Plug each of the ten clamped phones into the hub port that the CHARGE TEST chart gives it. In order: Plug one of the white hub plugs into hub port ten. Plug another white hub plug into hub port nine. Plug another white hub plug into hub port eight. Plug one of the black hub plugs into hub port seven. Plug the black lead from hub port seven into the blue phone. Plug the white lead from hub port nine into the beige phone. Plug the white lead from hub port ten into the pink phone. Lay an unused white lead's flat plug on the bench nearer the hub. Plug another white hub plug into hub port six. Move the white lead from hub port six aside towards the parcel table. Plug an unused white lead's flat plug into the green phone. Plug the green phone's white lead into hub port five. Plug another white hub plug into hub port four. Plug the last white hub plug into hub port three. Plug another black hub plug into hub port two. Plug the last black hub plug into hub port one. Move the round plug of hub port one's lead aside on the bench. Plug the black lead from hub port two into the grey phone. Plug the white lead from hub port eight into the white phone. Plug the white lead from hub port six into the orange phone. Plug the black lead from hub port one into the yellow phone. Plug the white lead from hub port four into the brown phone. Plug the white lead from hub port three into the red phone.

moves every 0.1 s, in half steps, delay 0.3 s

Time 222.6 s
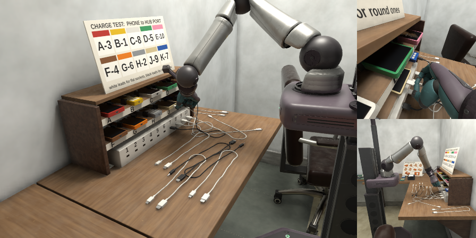C521 R497593517460588526554500584000t518540605i520548606m507545563r490543555l478542551e558489515

Ri505481485
hold
R502498499t503520487
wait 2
Ri505481484
hold
Rt502516489i503486488m500500502r500499502l501499501
Rt501506496i501499496m500498504r500496503l501498504
Rt500496501i499510501m499499509r500498508l500499505
Rt499493502i498513502m499499509r500498508l501498507
Rt499492502i497513502l500499505
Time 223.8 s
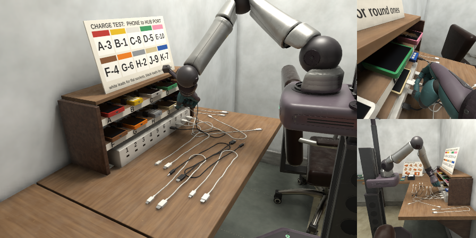C521 R497593517460588526554500584000t518540605i520549606m507544564r490542557l479541552e558489515

Rt499494501r500500502
Rt500498500i499501500m500500502r500500502
Rt500501500i500498500
R504492500r500500501
R508482498t500498500i500502500
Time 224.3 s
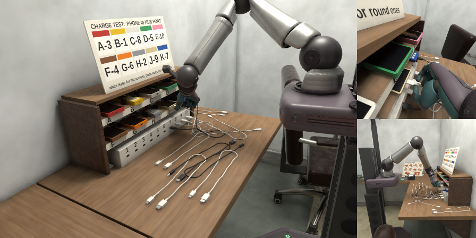C521 R497593517460588526554500584006t517532607i518563608m506543574r490540566l478539559e558489515

R530466493500504500500
R559452491500508500500
R590456515500516500500
R611472549501524502500
R618494583501532502500e577474524
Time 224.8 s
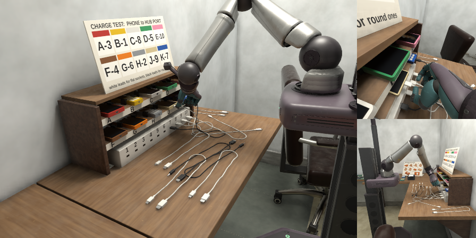C521 R501588516460588527555500583008t517531607i518564608m506543574r490540566l478539559e562484514

R616510601501538502500e572490531
R610528606501540502500e561508537
R604546603503540501500e544522540
R580574588503538501500e514552547
R554602571503534501500e485580552
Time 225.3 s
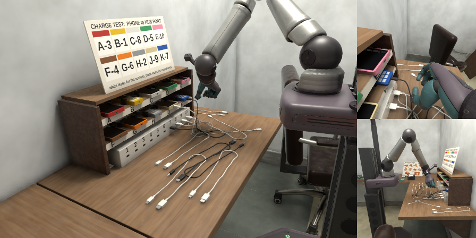C521 R526586533466587536573500568008t517530607i518564608m506543574r490540566l478539559e578478518

R526610547502524499500e467592548
R511600528502514499500
R503566514
hold
R501508502
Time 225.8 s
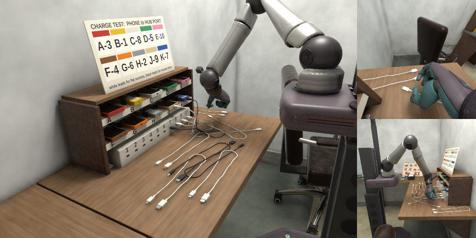C521 R537607548475587543587500550008t517530607i518564608m506543574r490540566l478539559e576494528

hold
hold
hold
hold
R501498497
hold
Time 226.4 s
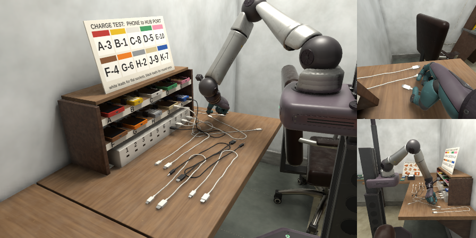C521 R537611549476586544587499549008t517530607i518564608m506543574r490540566l478539559e574497530

R499498498
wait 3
R492518511498498501500
R483534523498494501500
R480542527
R485536519
R494526510
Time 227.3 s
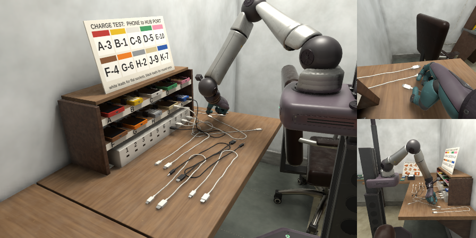C521 R536612550475587543587500550008t517530607i518564608m506543574r490540566l478539559e574499530

R499516503
hold
R502504499
hold
Rt500505500i500495500
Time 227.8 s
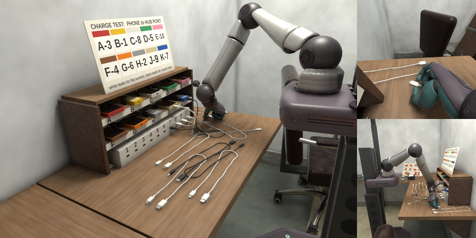C521 R533619553474587543586500552008t517530606i518564608m506543574r490540566l478539559e572504531

hold
Ri500495500
Ri501495500
Rt500498500i501495500
Rt500499499i500498499m500500499
Rt500503498i500496497m500500497r500500497l501500498
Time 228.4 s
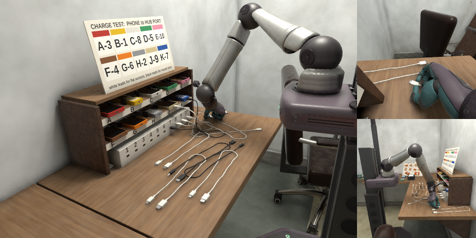C521 R533619554474587543586500552002t518535606i518560608m506543574r490540566l478539559e571504531

Rt501507496i501494496
Ri501495497m500500497r500500497l501500497
Rt500508497i501493497m500500497r500500497
Rm500500497r500500497l500500498
Rm500500497r500500497l500500498
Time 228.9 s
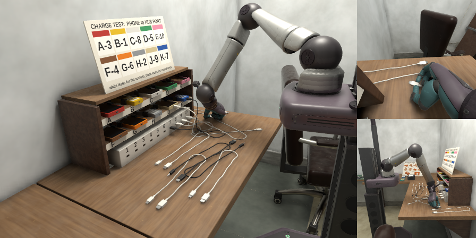C521 R533619554474587543586500552001t518534605i519558607m506543572r490540564l479539557e571504531

Rm500500497r500500497l500501498
hold
R505482493m500500497r500501497l500501498
R510448485500498500500
R514404476500496500500i501493497m500500497l500501498e540420481
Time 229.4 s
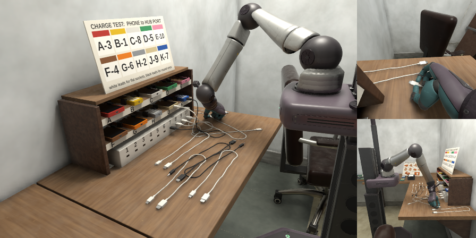C521 R533619554474587543586500552001t518535606i518558607m506543567r490540559l479540554e571504531

R519370467500494500500t501504498i501495498m500501498r499501499e555394468
R517354461500492500500i501496498l500501499
R513348457500492500500i501495497m500501499r499502499
R493352449500490500500t500505498i501494497
R467364440500490500500t500506497i501493497e532410430
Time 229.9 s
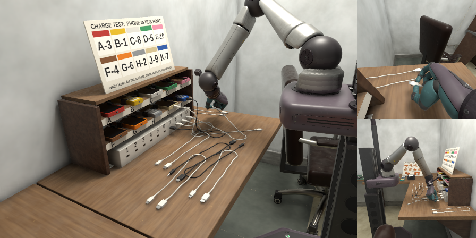C521 R536599548473587542584500554001t518535606i518558608m506544563r490541557l478541552e580487526

R434390438500490500500t500507497e503446446
R405424447500492500500t501508496i502492495e468484470
R395460471500492500500i502492495e446514493
R402490501t501509496i502491495
R427504517t501508497i501492496
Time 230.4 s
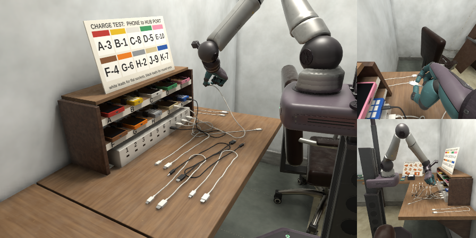C521 R524571536469587540579500561001t518535606i519558608m506545563r490542556l478542551e585470513

R456506519t501507497i501493496
R479502511t500506498i500493497
Rt500504499i500496498
Rm500500501
Rt501504498
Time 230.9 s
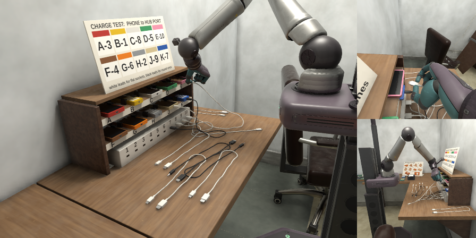C521 R511571538469587539578500562001t518535606i518558608m506545563r490542556l478542551e575475514

Rr500500501
R503498501
hold
hold
R503498501
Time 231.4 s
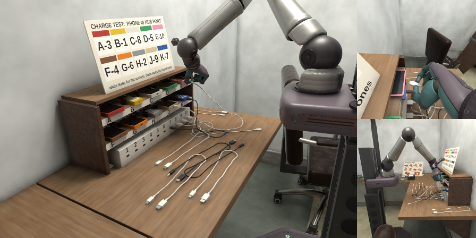C521 R511571538469587539578500562001t518535606i518558608m506545564r490542557l478542551e575475514

hold
hold
hold
hold
R502498504499488498500
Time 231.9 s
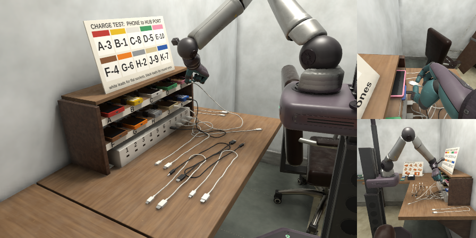C521 R511571538469587539578500562001t518535606i518558608m506545564r490542557l478542551e576475514

R501498506499476498500
R502498508497468499500
R502498508497466499500
R501498511499466498500
R501496511499468498500
R499498507500478500500
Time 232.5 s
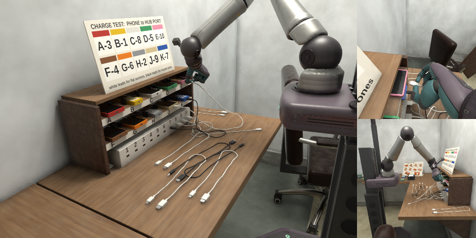C521 R511571539465587534569500572001t518535606i518558608m506545564r490542557l478542551e580473514

hold
hold
hold
hold
hold
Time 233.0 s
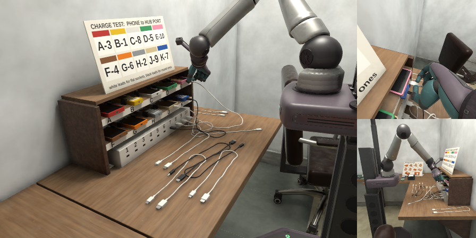C521 R510571541460588527556500583001t518535606i518558608m506545564r490542557l478542551e584471514

hold
hold
hold
hold
R500498500
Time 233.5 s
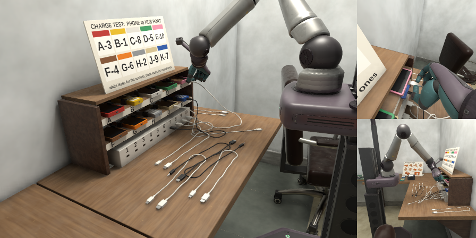C521 R510571541460588527556500583001t518535606i518558608m506545564r490542557l478542551e585471514

hold
R498500501
hold
R498500501
R498498501
Ri501495497m500500501l501500501
Rt500505498i501494497
Rt501506497i502493496m500500499r500501499l500500499
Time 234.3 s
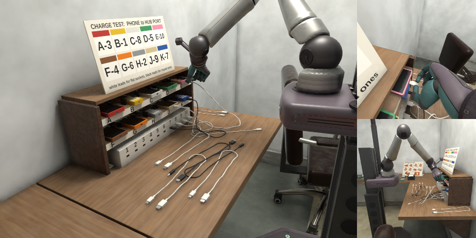C521 R510571541460588527556500583001t518535606i518558608m506545564r490542557l478542551e584471514

Rt501507497l500500499
Rt501508496i501492495
Rt502511495i502489494
Rt503518490i503483489m500500501l500500501
R500498500t503520488i504481487
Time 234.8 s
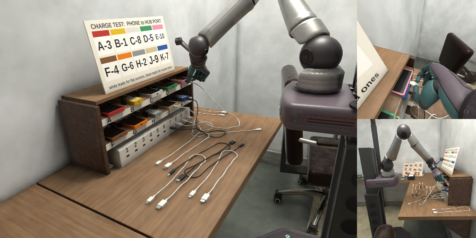C521 R510571541460588527556500583001t518535606i519558608m506545563r490543556l478542551e584471514

R497496499500502500500t503521486i502480485
R498496501t504518489i503483488m500501499r500500499l500500499
R496496502500504500500
R496498502500506500500t504520487i504481487
R496498502t505522485i505480485
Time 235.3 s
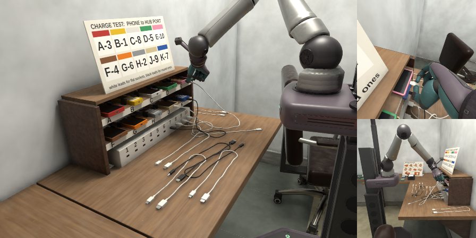C521 R509570541460588527556500583001t516535607i519558608m506545564r490543556l478542552e584471514

hold
hold
hold
R496498505500492500500
R496498505500486500500e516500505
